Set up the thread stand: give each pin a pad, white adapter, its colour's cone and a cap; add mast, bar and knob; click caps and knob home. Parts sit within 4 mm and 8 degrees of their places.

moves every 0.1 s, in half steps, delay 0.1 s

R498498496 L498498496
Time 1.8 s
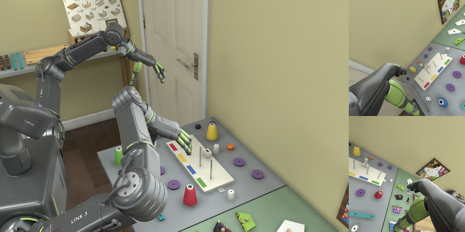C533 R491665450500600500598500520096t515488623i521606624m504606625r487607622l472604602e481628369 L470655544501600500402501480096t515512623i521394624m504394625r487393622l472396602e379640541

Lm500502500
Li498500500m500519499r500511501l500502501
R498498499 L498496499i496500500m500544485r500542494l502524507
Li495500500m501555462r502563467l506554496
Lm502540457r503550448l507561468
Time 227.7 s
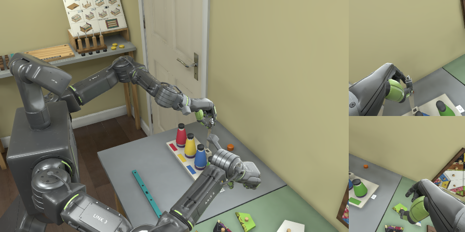C533 R548699449488595529591499541023t515520624i515573625m507543574r490540566l478539559e481673370 L531684511535593504416534458000t516464624i516445625m507455563r490457556l478459551e446649561

L504484505
hold
hold
Lt499487495
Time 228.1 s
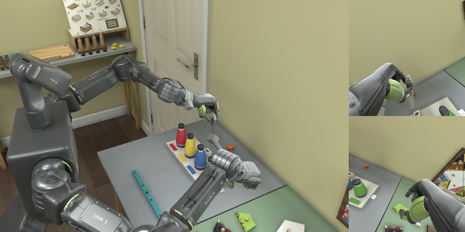C533 R548699449488595529591499541023t515520624i515573625m507543574r490540566l478539559e481673370 L533680512535593504416534458000t516464624i516445625m507455563r490457556l478459551e446648561

hold
hold
hold
hold
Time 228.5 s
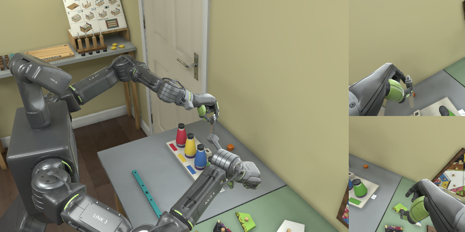C533 R548699449488595529591499541023t515520624i515573625m507543574r490540566l478539559e481673370 L533680512535593504416534458000t515464623i516445625m507455563r490457556l478459551e446648561

hold
L492506501
L484516501500502500500
L484524501
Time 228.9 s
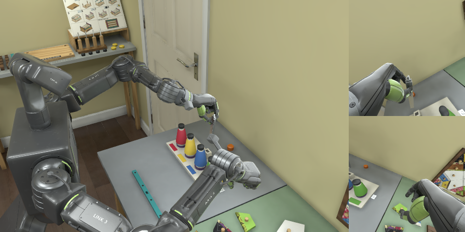C533 R548699449488595529591499541023t515520624i515573625m507543574r490540566l478539559e481673370 L532681512536593504416534458000t515464623i516445625m507455563r490457556l478459551e446648561

L487526501
L493524500
L494516501
L497508500
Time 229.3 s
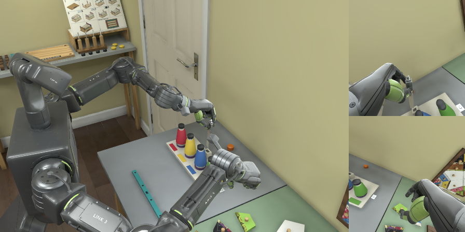C533 R548699449488595529591499541023t515520624i515573625m507543574r490540566l478539559e481673370 L530687512535593504416534459000t515464623i516444625m507455563r490457556l478459551e446651563

hold
hold
hold
L496498502
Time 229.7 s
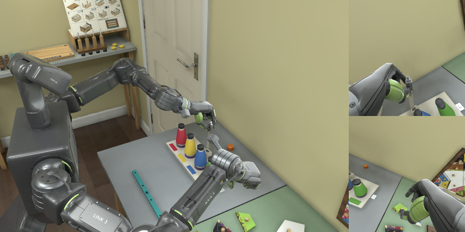C533 R548699449488595529591499541023t515520624i515573625m507543574r490540566l478539559e481673370 L530688512535593504416534459000t515464623i516444625m507455563r490457556l478459551e446652563

L496502502
L498506503
L498506503
L497506500
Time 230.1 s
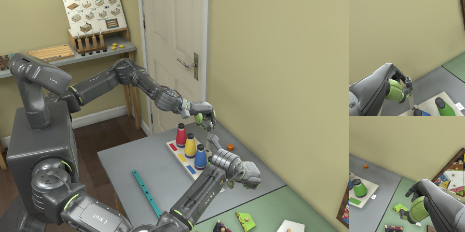C533 R548699449488595529591499541023t515520624i515573625m507543574r490540566l478539559e481673370 L530689512535593504415534459000t515464623i516444625m507455563r490457556l478459551e446653563

L497506500e501498498
L497506500
L497504500
hold
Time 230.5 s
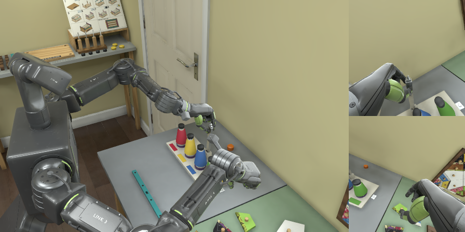C533 R548699449488595529591499541023t515520624i515573625m507543574r490540566l478539559e481672370 L530691512535593504416534459000t515464623i516444625m507455563r490457556l478459551e446653563

L496500502
hold
hold
hold
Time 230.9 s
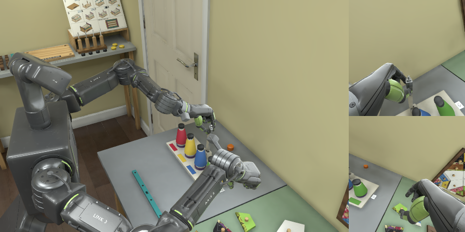C533 R548699449488595529591499541023t515520624i515573625m507543574r490540566l478539559e481673370 L530692512535593504415534459000t515464623i516444625m507455563r490457556l478459551e446653563

L497484500
L497474500
L497472500
L497474500
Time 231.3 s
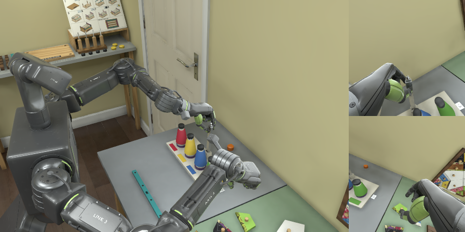C533 R548699449488595529591499541023t515520624i515573625m507543574r490540566l478539559e481673370 L530689512535593504416534459000t515464623i516444625m507455563r490457556l478459551e446652563

L502470504
L508464506
L508466506498498499500
L505472503
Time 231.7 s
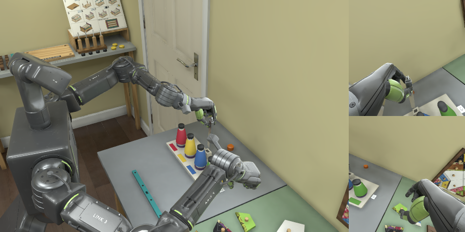C533 R548699449488595529591499541023t515520624i515573625m507543574r490540566l478539559e481673370 L531684512535593504416534459000t515464623i516444625m507455563r490457556l478459551e445650562

L500484503t501487496
hold
hold
hold
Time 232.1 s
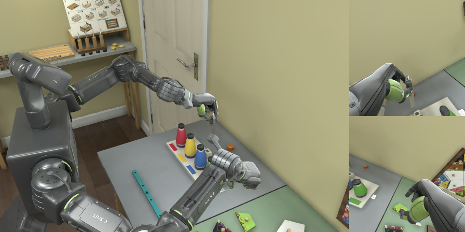C533 R548699449488595529591499541023t515520624i515573625m507543574r490540566l478539559e481673370 L532680512536593504416534458000t515464624i516445625m507455563r490457556l478459551e446649562

hold
hold
hold
hold
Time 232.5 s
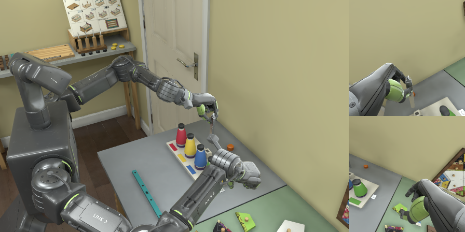C533 R548699449488595529591499541023t515520624i515573625m507543574r490540566l478539559e481673370 L532680512536593504416534458000t515464624i516445625m507455563r490457556l478459551e446649562

hold
L488504506
L480512511e491500513
L479520512
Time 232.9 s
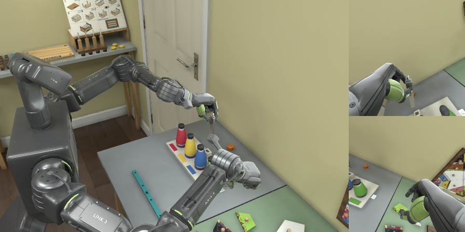C533 R548699449488595529591499541023t515520624i515573625m507543574r490540566l478539559e481673370 L532681513536593504416534458000t515464624i516445625m507455563r490457556l478459551e445649562

L481524509
L489524505
L495516504502500501500
L496508502
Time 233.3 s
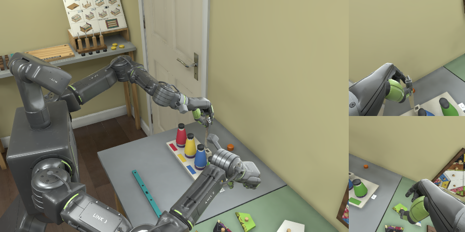C533 R548699449488595529591499541023t515520624i515573625m507543574r490540566l478539559e481673370 L528686514536593504416534458000t515464624i516445625m507455563r490457556l478459551e444651565

hold
hold
hold
L497498500
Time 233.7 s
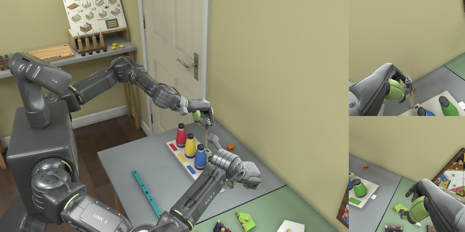C533 R548699449488595529591499541023t515520624i515573625m507543574r490540566l478539559e481673370 L528688514535593504416534458000t515464624i516445625m507455563r490457556l478459551e444651565

L499502502
L499506502
L497508500
L497506500
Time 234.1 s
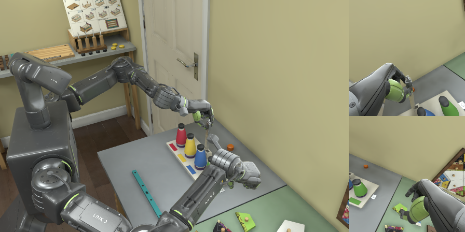C533 R548699449488595529591499541023t515520624i515573625m507543574r490540566l478539559e481673370 L529689515535593504416534458000t515464624i516445625m507455563r490457556l478459551e444652565

L497506500
L496504502
L496504502
L496502502
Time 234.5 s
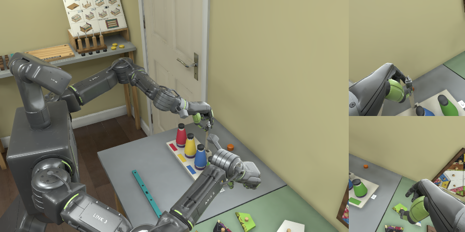C533 R548699449488595529591499541023t515520624i515573625m507543574r490540566l478539559e481673370 L528691514535593504416534458000t515464624i516445625m507455563r490457556l478459551e444653565

L497500500
hold
hold
hold
L497486500
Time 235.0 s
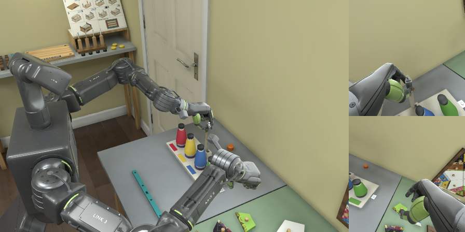C533 R548699449488595529591499541023t515520624i515573625m507543574r490540566l478539559e481673370 L528691514535593504416534458000t515464624i516445625m507455563r490457556l478459551e444653565

L497474500
L497470500
L499474502
L504470501e499482494
